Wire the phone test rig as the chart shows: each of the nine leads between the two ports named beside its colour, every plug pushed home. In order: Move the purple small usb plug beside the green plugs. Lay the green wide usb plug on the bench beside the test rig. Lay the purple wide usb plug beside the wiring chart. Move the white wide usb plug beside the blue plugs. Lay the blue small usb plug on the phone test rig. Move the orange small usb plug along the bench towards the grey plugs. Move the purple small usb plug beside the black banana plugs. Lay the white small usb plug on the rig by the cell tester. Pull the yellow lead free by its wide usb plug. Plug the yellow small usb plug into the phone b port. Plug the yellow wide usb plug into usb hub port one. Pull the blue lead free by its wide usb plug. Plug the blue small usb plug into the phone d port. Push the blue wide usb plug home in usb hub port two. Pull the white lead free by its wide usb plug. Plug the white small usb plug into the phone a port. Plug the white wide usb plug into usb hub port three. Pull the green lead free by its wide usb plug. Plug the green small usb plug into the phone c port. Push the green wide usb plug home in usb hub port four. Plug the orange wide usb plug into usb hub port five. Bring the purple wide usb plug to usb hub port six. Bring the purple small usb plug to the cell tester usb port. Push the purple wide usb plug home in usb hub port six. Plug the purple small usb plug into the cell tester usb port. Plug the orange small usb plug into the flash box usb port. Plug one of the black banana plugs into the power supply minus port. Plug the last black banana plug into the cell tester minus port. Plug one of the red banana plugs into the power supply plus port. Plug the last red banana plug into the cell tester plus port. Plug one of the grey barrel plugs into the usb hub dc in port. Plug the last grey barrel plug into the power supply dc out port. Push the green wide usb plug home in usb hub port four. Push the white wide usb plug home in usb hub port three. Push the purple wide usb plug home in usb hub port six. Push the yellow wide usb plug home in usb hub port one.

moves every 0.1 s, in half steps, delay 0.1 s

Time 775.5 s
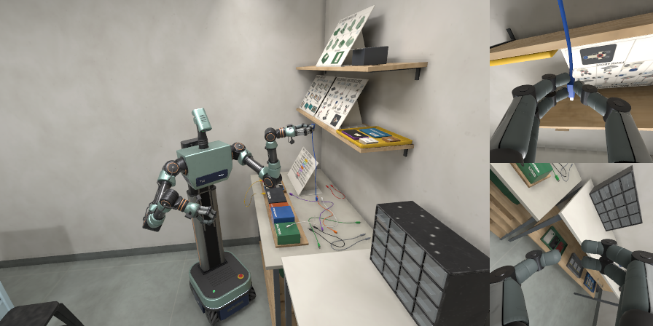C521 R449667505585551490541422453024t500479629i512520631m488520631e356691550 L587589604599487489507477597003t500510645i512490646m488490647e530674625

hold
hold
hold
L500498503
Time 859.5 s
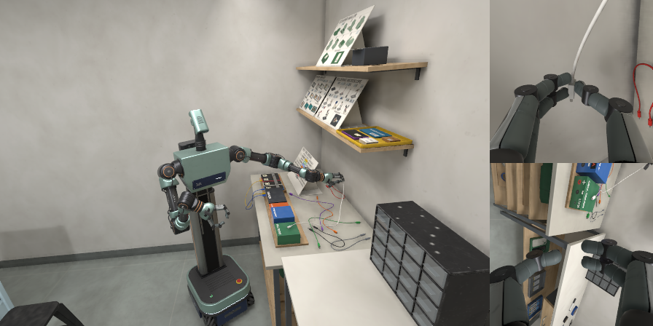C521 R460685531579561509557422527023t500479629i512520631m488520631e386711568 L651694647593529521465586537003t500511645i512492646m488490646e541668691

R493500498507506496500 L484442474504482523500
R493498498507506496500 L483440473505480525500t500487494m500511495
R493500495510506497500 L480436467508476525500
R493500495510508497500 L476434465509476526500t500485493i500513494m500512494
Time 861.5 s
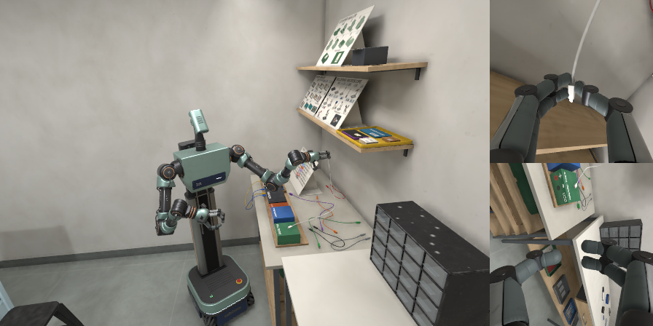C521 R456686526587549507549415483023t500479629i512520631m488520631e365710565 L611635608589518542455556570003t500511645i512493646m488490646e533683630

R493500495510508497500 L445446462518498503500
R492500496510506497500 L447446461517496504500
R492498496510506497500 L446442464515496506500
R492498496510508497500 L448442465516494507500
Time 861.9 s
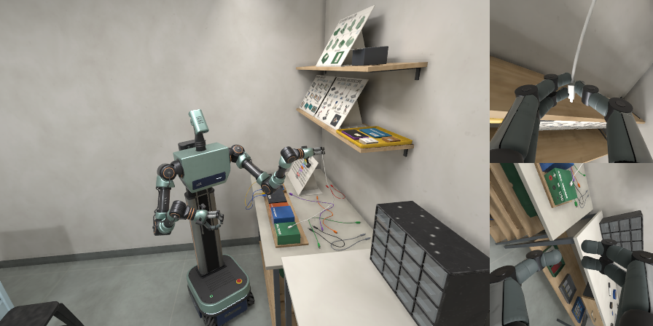C521 R455686525588547507547416474023t500479629i512520631m488520631e361710564 L600624599588514545454546576003t500511645i512492647m488490647e525680614

R493500498510508497500 L450438468515494508500
R493500498509508498500 L454436473515494508500
R495498497510506497500 L460430476515496506500
R493498495510506497500 L465426480515498506500
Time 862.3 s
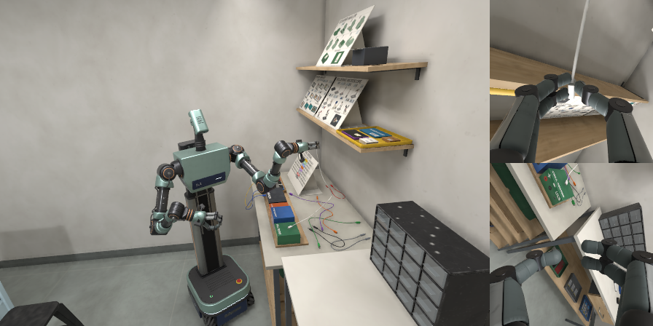C521 R453686524589545505543417465023t500479629i512520631m488520631e357709565 L589611592585514550448534579003t500511645i512492647m488490647e517669599

R493500495512508498500 L467422483515500506500
R492500496512508498500 L470420486514502504500
R493498498510508497500 L473420489514502501500
R493498498509506498500 L477424491513504500500
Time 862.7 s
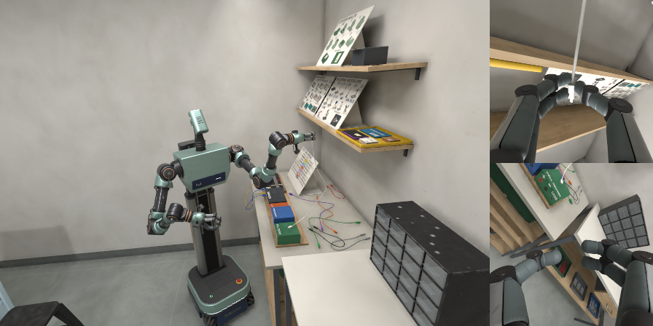C521 R452686522590543504540420456023t500479629i512520631m488520631e353708564 L582595587585512552447523582003t500511645i512493647m488490647e513657592

R496498498506504498500 L486452496508504501500
L496482501
hold
hold
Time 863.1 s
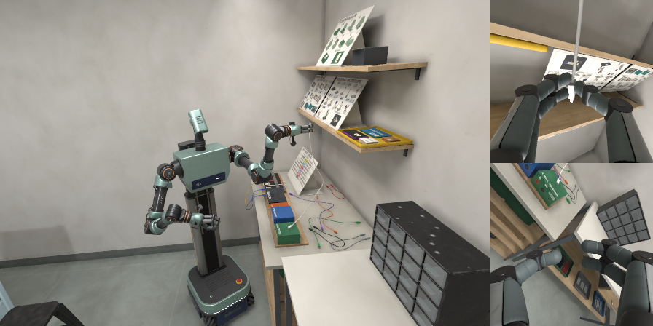C521 R451686521591541503537421451023t500479629i512520631m488520631e350707564 L579585586586509551448517584003t500511645i512492647m488490647e511649589

hold
L498498504
L498498507
R501498504 L501500507
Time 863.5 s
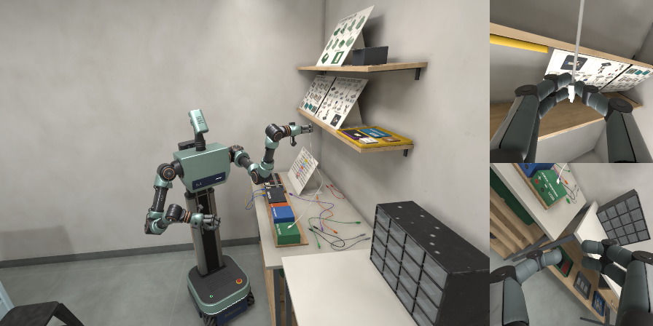C521 R451686521591541503537421451023t500479629i512520631m488520631e350707564 L579585586586509551449517584003t500511645i512492647m488490647e511650589

hold
hold
hold
hold
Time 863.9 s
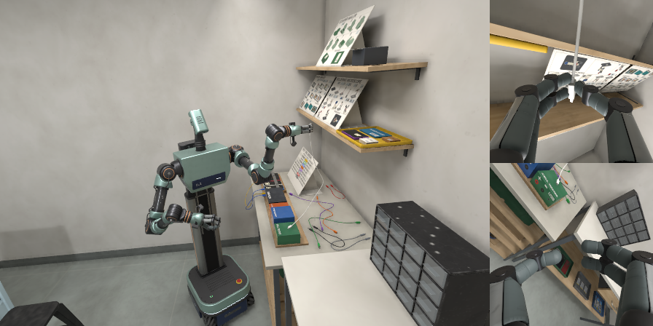C521 R452686522591541503537421451023t500479629i512520631m488520631e351707564 L580585586586509551449517584003t500511645i512492647m488490647e511650589

hold
L498498504
hold
R498498501 L496486501501500502500
R494498499504504499500 L490456498506502501500
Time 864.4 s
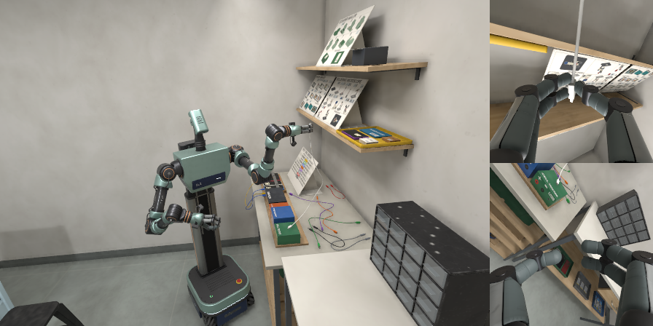C521 R452686522591541503537421451023t500479629i512520631m488520631e351707564 L579585586586509551448517584003t500511645i512492647m488490647e511650589

R492498496509506498500 L483428496510504499500
R492498496512508498500 L482416497513506500500
R492500496512508498500 L482418494511510501500
R492500496510508497500 L479430484508518504500
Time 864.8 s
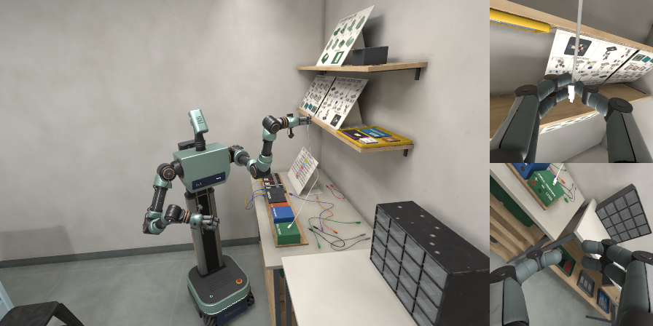C521 R450686520592540501534424445023t500479629i512520631m488520631e348706564 L576571585587506549451511586003t500511645i512492647m488490647e510640587

R493500495510508497500 L472440469504526505500
R493498495510506497500 L461450457501532507500
R492498496512506498500 L455452452499536508500
R491498495512508498500 L453452450499540506500
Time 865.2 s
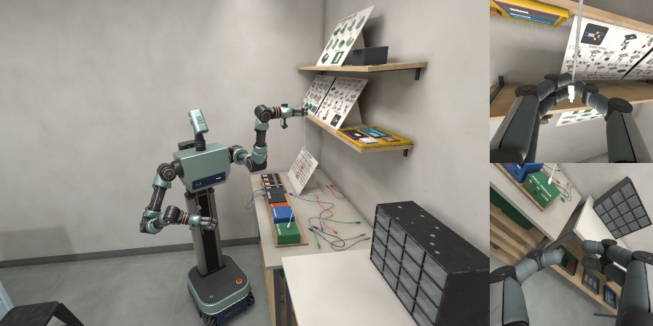C521 R449686519592538500529428437023t500479629i512520631m488520631e344705564 L570559576595509531468507595003t500511645i512492647m488490647e505628586

R492498496510508497500 L452454454499540506500
R495500497510506497500 L451454457499538506500
R493500495510506497500 L449452457500540503500t500486494i500511495m500511495
R492498494509508498500 L449454457501540502500t500485493i500513494m500512495
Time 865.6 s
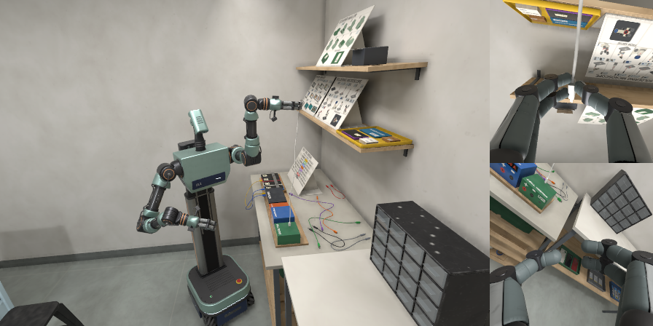C521 R448686517593536498525433430023t500479629i512520631m488520631e340703564 L560549565599513504495506600003t500511645i512492647m488490647e498619585

R492498494510508499500 L444454458501540502500t500487494i500511495m500510495
R492498496512508498500 L444454461501538502500m500511495
R492500496510508497500 L442456462501540502500
R492500496510506497500 L443458466501540502500
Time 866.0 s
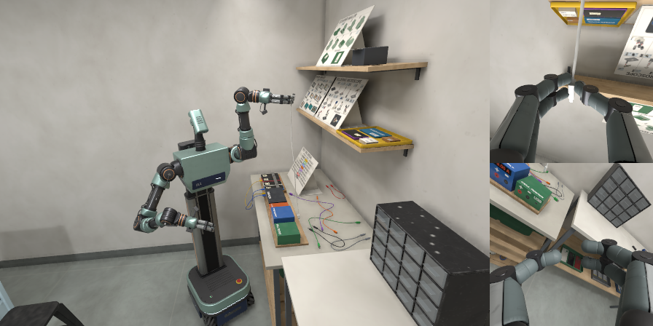C521 R446687516593535495520439424023t500479629i512520631m488520631e337701564 L548540555596514476523505597003t500511645i512492647m488491646e493610586

R493498495510506497500 L442460468503540500500
R492498494510508497500 L440464469503538500500t500485493i500513494m500512495
R492498494510508499500 L439466470503538500500t500483492i500514493m500514494
R491498495510508499500 L437466472504540502500t500482491i500515493
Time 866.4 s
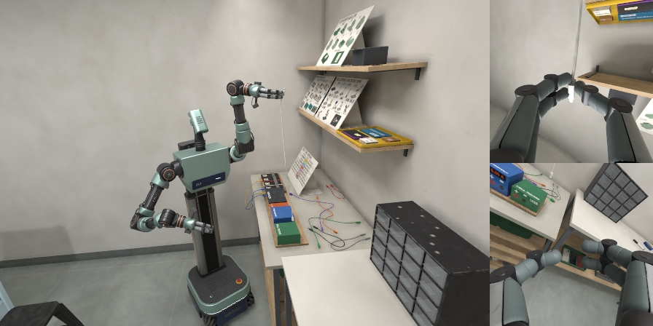C521 R444687514594534493514444418023t500479629i512520631m488520631e333699564 L535532546585515450550503587002t500511645i512493647m488491646e490602589

R492498496510508497500 L438468476504540502500
R492498496510508497500 L437470480504540502500
R492498494510506497500 L434474480504540502500
R492498494510506497500 L435478481504538502500
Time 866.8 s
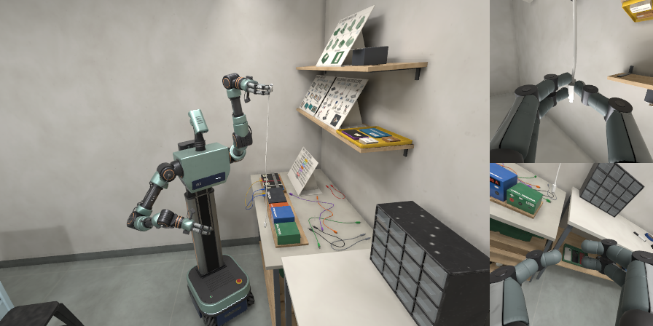C521 R442687512594533491509450414023t500479629i512520631m488520631e329696563 L520526540568518429572501569002t500511645i512493647m488491646e488594593

R492500494510508497500 L433480483504538502500
R491498495509508498500 L433484485504538502500
R491496495512508498500 L429484489504540502500
R491498495512506498500 L427486490506540501500
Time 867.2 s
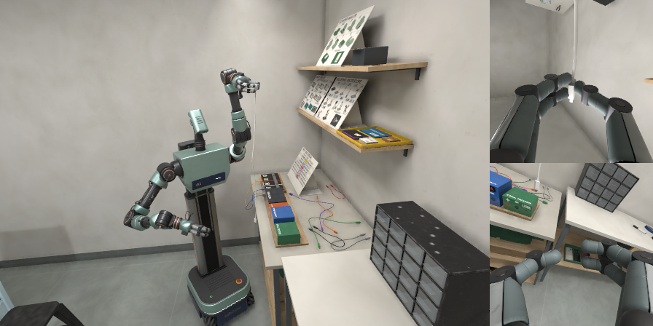C521 R440687510594532488503457410023t500479629i512520631m488520631e326693563 L505523534546522414588500547002t500511645i512493647m488491646e487588597

R493498495510506497500 L427490493506538501500
R493498495509508498500 L427492493504536502500
R493498495509508498500 L431492495504534502500
R492498496507506499500 L439494499503532500500
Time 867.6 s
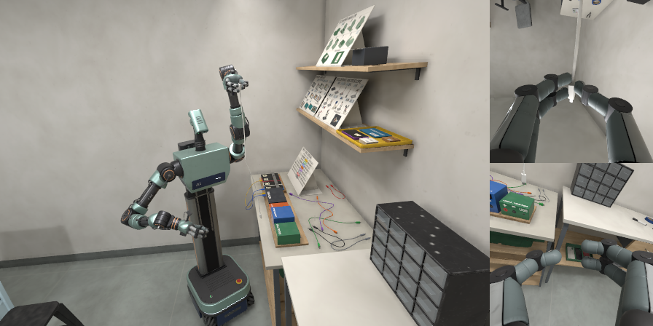C521 R439687508594531486498464407023t500479629i512520631m488520631e323690562 L489521532521526406598499522002t500511645i512493647m488491646e485584601

R492498496506504498500 L443496503501528502500
R495496497506504498500 L447496502503526503500t500486494i500512495m500511495
R495498497506504498500 L452496501504522502500t500488495i500510496m500510496
R496498498504504499500 L459496503501520502500
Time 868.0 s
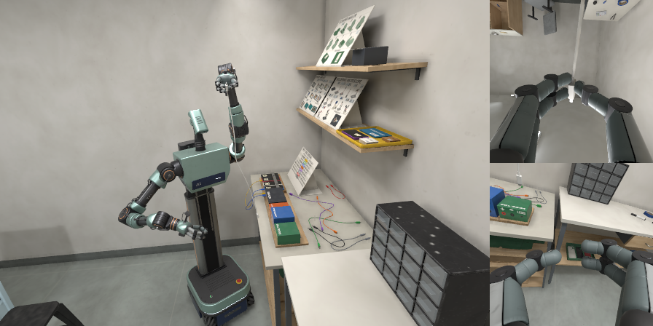C521 R437687507594531484494469405023t500479629i512520631m488520631e320687562 L476520531502528404600500502002t500511645i512492647m488491646e484581602

R497498500504504499500 L464498507500518500500i500511495
R497496500504502499500 L473500505500514500500
L477500504501510502500
R498498501502502499500 L483498504501508502500
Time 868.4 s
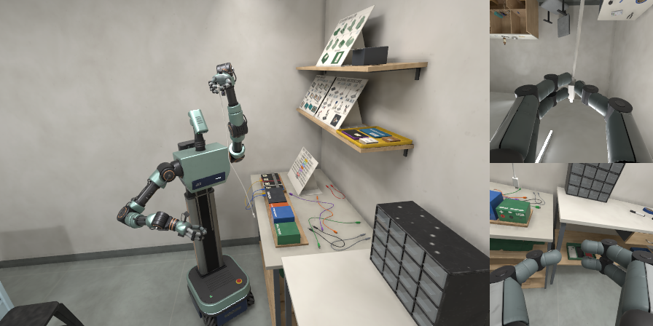C521 R436687506594530483492473404023t500479629i512520631m488520631e319686562 L469520531491529405600501491003t500511645i512492647m488490646e483580603

L487498506500506500500
hold
R500496503
hold
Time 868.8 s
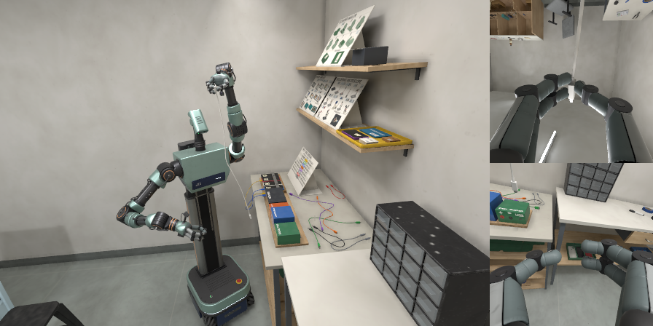C521 R436687506594530483491473404023t500479629i512520631m488520631e318685562 L466520531488529405599501488003t500511645i512492647m488490646e482580603

hold
hold
hold
L504498507
